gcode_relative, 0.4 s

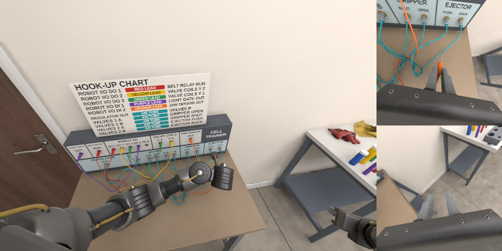R 466 -406 1074, 68 -10 -73, -15 -99 0, 30. L 556 14 978, 55 11 -83, 22 -98 1, 12. Base. Head 16 40. Camera 132 23 1627, 73 22 -64, 28 -96 0

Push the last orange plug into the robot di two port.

T2 G91 G1 X-44.5 Y87.3 Z45.0 A-0.1 B-0.7 C4.6 S0.0
